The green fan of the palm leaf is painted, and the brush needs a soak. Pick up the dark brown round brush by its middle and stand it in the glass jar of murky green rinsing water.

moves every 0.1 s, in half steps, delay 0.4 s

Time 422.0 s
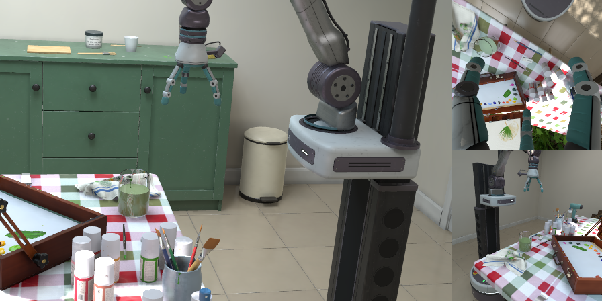C517 R488593646500600500524500403119t500431623i559534623m441534623e540519662

R500500503
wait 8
R500500503t500501500i499500500m501500500
R493508500500504500500t500512500i490494500m510494500
R486520498500510500500
R480530497500514500500t500511500i491495500m509495500
R476534495500516500500t500507499i491495499m509495499
R472540496500518500500t500506500i491495500m509495500
R471546494498518501500t500505500i491495500m509495500
R468548494498518501500t500505500i490494497m510494497
R468550494498520501500t500506500i490494495m510494495
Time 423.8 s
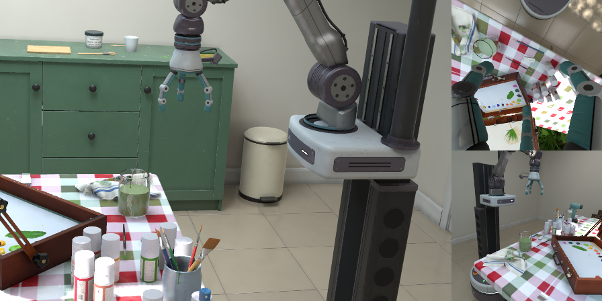C517 R485598645501600500516500401099t500444623i549528624m451528624e536521661

R468552494498520501500t500507500i489494491m511494491
R471554494498518501500t500508498i489494490m511494490
R471554494498516501500t500509495i490494492m510495492
R471554494500516500500t500508493i491495496m509495496
R474554495500516500500t500510491i492495498m508495498
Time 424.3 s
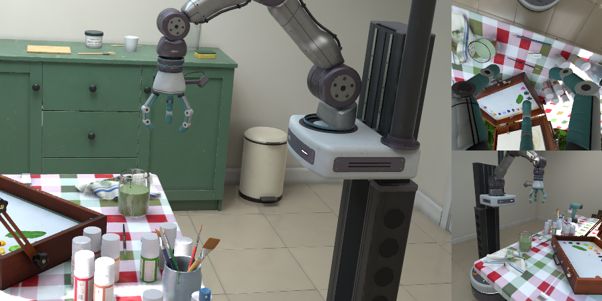C517 R476611643501600500499500400071t500452623i534520620m466520620e526529658

R474556495498514501500t500511492i491495500m509495500
R474556495500514503500t500510495i495497500m505497500
R476554495498514501500t500508497i496497500m504497500
R478554497498512501500t500506499
R478556497498512501500t500505500i498499500m502499500
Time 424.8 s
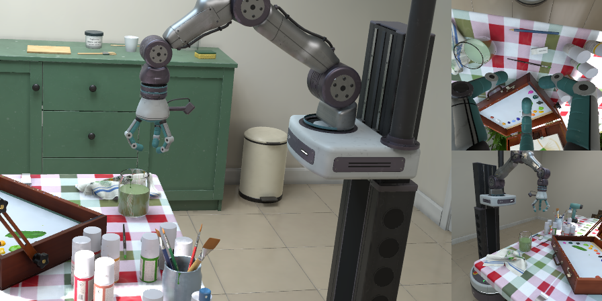C517 R468627640501600500483501401040t500466615i520512611m480512611e516540655

R480556497498510501500t500507500
R482556496498508501500
R485552496498508501500t500503500
R486550498500508500500t500502498i495497497m505497497
R490546500500506500500t500502500i500500499m501500500
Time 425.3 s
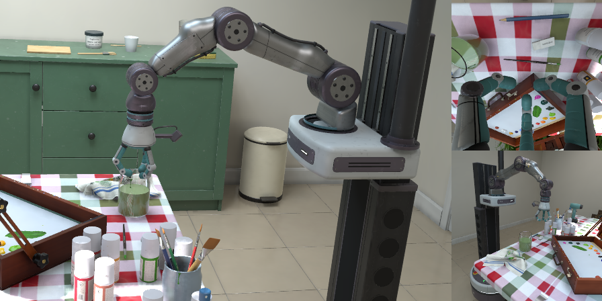C517 R461642639501600500471500404025t500478611i515509611m485509611e508554653

R493542500498504501500t500502499i496498498m504498498
R494536499t500501501i502501501m498501501
R496534501498502501500
R498530501
R498524501
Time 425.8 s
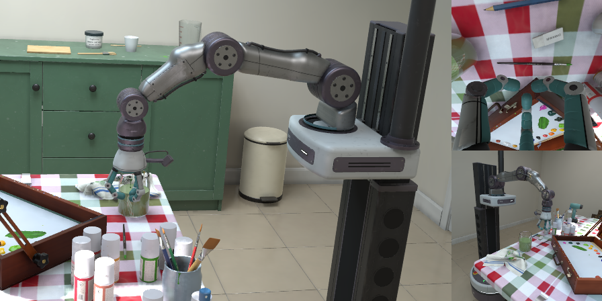C517 R457656638501600500465501406017t500483611i513507610m487507610e504568652

R501514502
hold
R501498502
hold
hold
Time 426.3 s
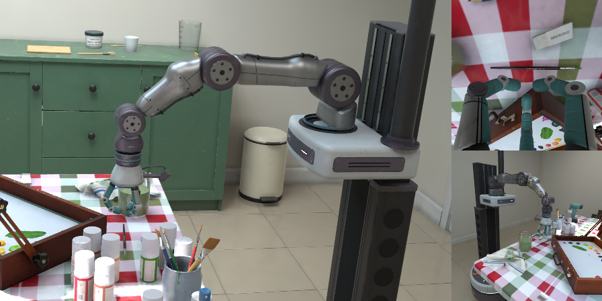C517 R456665637500600500464500407019t500484611i514508611m486508611e503577651

hold
hold
R502498503
hold
R501498504
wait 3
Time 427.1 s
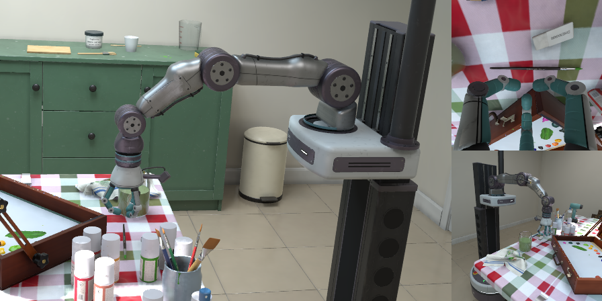C517 R456665637500600500464500407019t500484611i514508611m486508611e503577651

R503514500500502500500
R504532502
R504548502
R501554502
R501548502
R501538502
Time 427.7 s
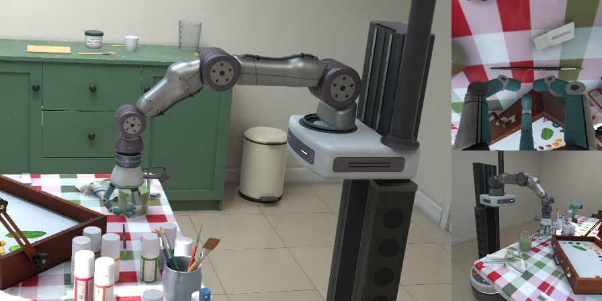C517 R456666637500600500464500407019t500484611i514508611m486508611e503578651

R501526502
R501514502
hold
hold
R501502502t500505500i496498500m504498500
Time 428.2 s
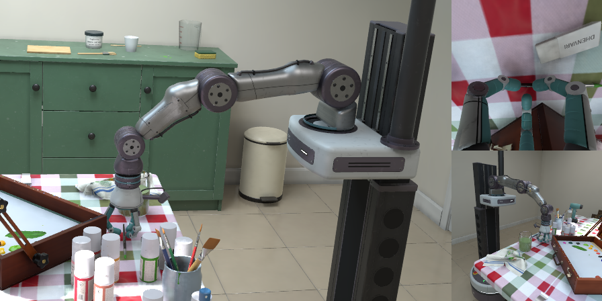C517 R456679637500600500463500407019t500484611i514508611m486508611e503591651

hold
hold
Rt500504501i496498501m504498501
Rm504498501
Rt500503501i496498501
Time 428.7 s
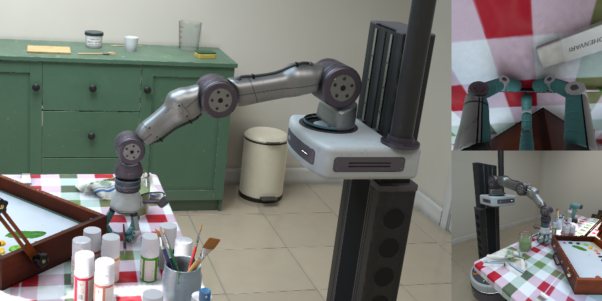C517 R457680637500600500463500407016t500486611i513507611m487507611e503593651

Rt500504500i496498500m499501500
Rt500505500i495497500
Rt500505500
Rt500504500i496497500
R500500503t500501499i498499499m503498499
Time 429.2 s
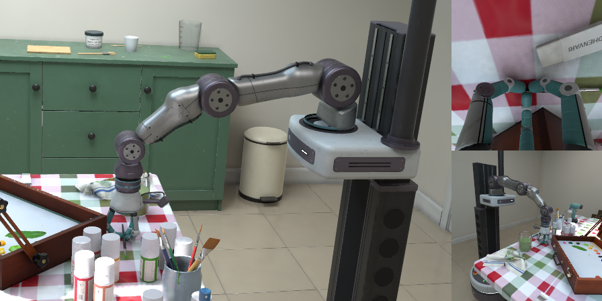C517 R456680637500600500463500407006t500491611i509505611m491505612e503593651

R500482503t500501498i497499497m504498498
R500456503498498501500t500502498i496498497m505497498
R500426507498494504500
R500404510499486508500
R499392516496476515500
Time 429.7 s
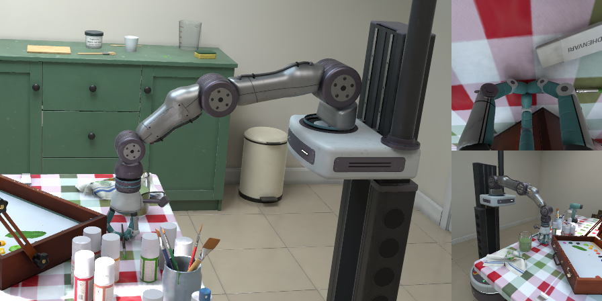C517 R457680637500600500463500407003t500494612i506503612m489506611e503592651

R497390522497466522500
R496402528499460526500
R494418529502458529500
R491434532506458531500
R492446533508458531500
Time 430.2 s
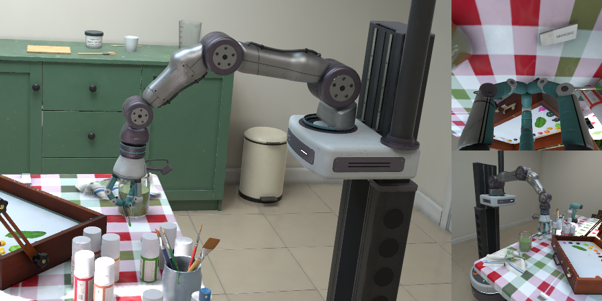C517 R456657640491600498477495403003t500494612i506503612m490506611e504568653

R494454535511460534500
R492458533514460535500
R492462533518462534500
R492468533519464536500
R492472533522466536500
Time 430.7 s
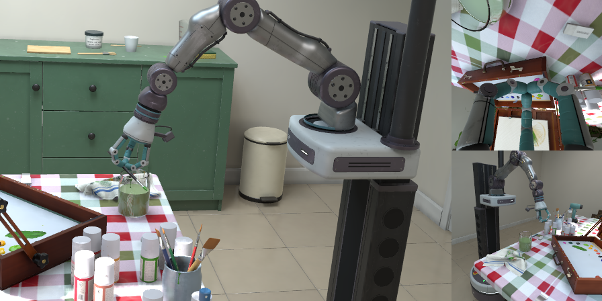C517 R453638647465593493517499402003t500494612i506503612m490506611e512545659

R492474536526468535500
R492478536528470534500
R491482534531472534500
R491484532534474535500
R491488532534476535500
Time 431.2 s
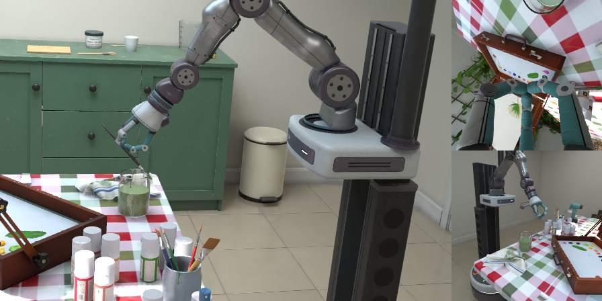C517 R450628655439579492546527415003t500494612i506503612m490506611e517537664

R492492533535480534500
R491496532538482531500
R492498529536484528500
R494502525532488523500
R497506522527492520500
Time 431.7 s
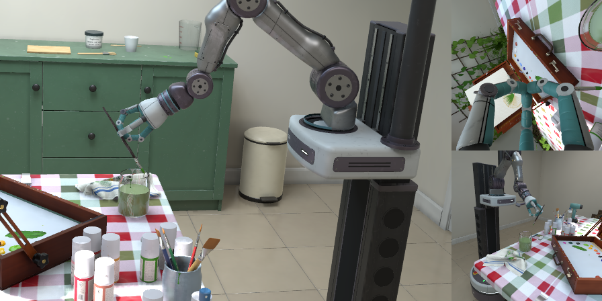C517 R447624663419558494550564442003t500494612i506503612m490506611e516537668

R496506518522494516500
R498504511512496509500
hold
R501500502500500500500
hold
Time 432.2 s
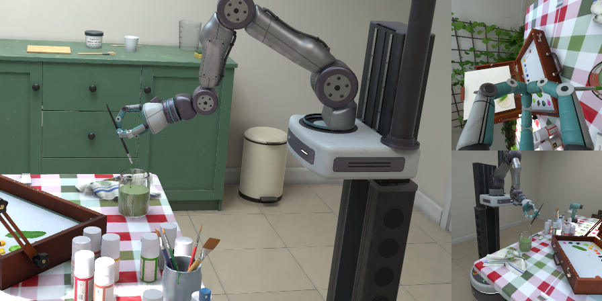C517 R445624670408540498538588471003t500494612i506503612m490506611e511545671

R501502502
R504514502500500497500
R507530502499500496500
R508546504499500496500
R510558503501500494500
R511560504501500494500
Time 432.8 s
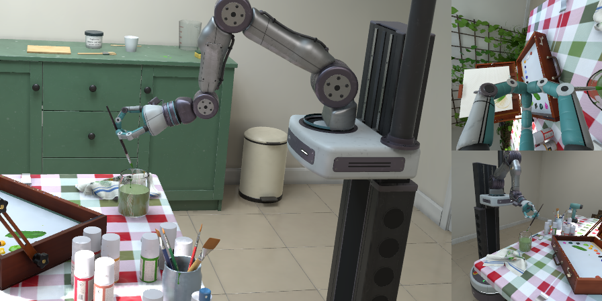C517 R445625670407538499537589475003t500494612i506503612m490506611e509547672

R511558504499500496500
R509552506499500496500
R508546504
R508538504
R506528505500500500500
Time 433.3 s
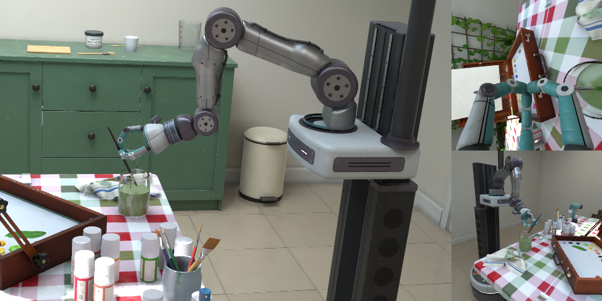C517 R447639671409542499541588475003t500494612i506503612m490506611e505557672

R505516504
hold
hold
hold
R501498502t500502499i497499498m504498498
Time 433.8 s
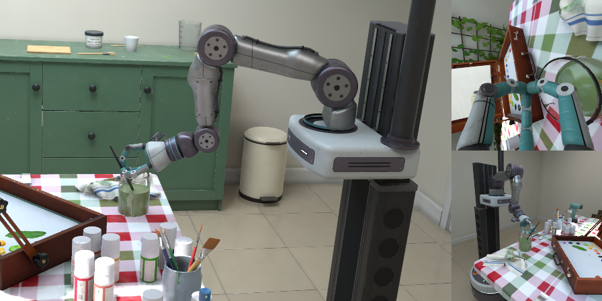C517 R449650671410544499542587475003t500494612i506503612m490506611e501567672

Rt500497499i501501499m501499499
R501498502t500492500i506503499m498501499
Rt500491500i507504500m497502500
Rt500492500i507504500m496502500
Rt500496500
Rt500499500i502501500m499501500
hold
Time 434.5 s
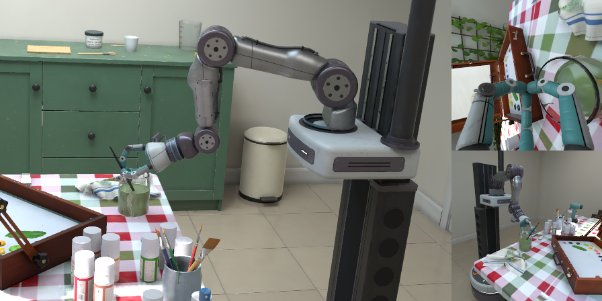C517 R449650671410544499542587475005t500492611i507504611m490506611e501568672

R501498502
hold
R501498502
hold
R501498502
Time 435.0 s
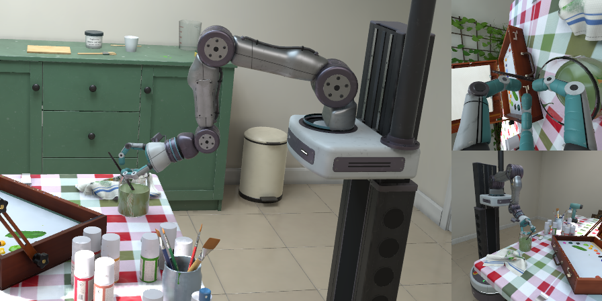C517 R449650671410544499542587475018t500485611i514508611m486508611e501568672

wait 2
R504482502499500498500t500489500i510506500m490506500
R510462503t500487500i511506500m489506500
R522446503499500496500
R537440502500500493500
R548442501500500490500
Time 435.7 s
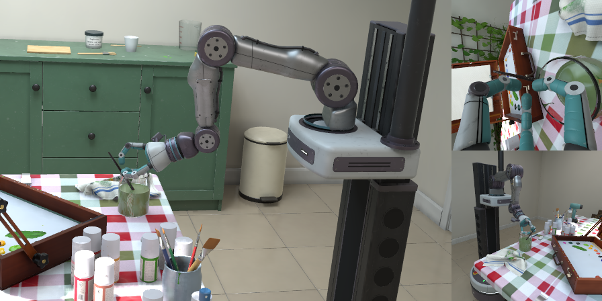C517 R449649671410544499542587475018t500485611i514508611m486508611e501567672

R556448501500500490500
R557456502500500490500
R551466502500500490500
R544474502501500492500
R536482501500500493500
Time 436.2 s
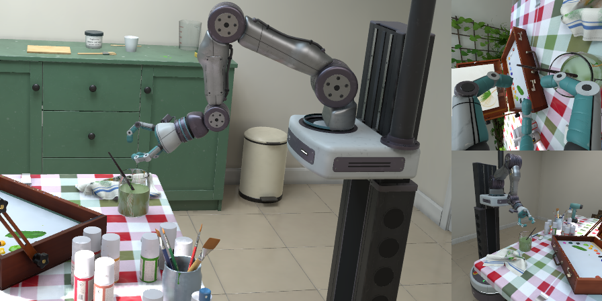C517 R456636671413549500547584474042t500472611i524514611m476514611e507551672

R521490502
hold
hold
hold
hold
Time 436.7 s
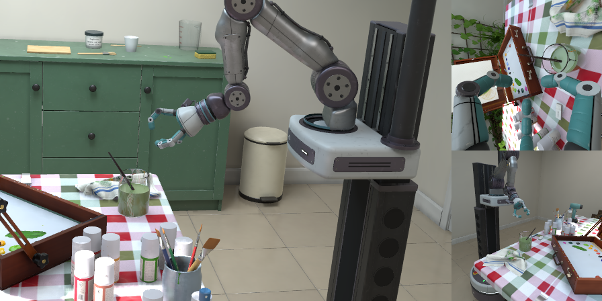C517 R469628672417556500554580475043t500472611i524514611m476514611e515539672

hold
hold
hold
hold
hold
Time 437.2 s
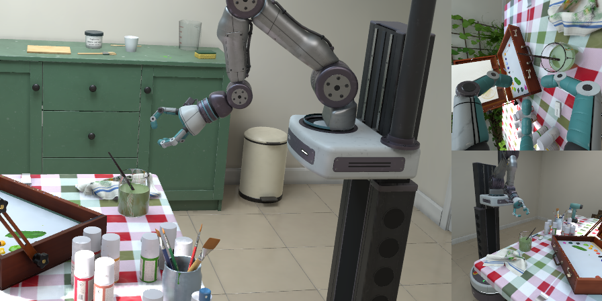C517 R470627672417556500554580474043t500472611i524514611m476514611e515538672

hold
hold
hold
hold
hold
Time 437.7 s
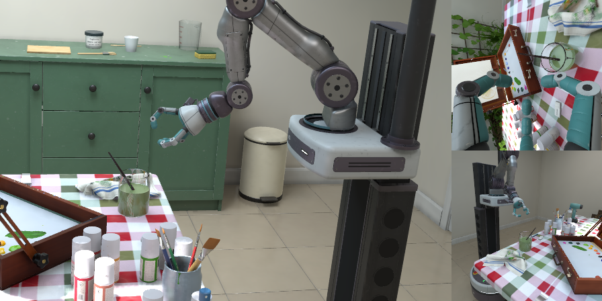C517 R470627672417556500554580474043t500472611i524514611m476514611e515538672

done
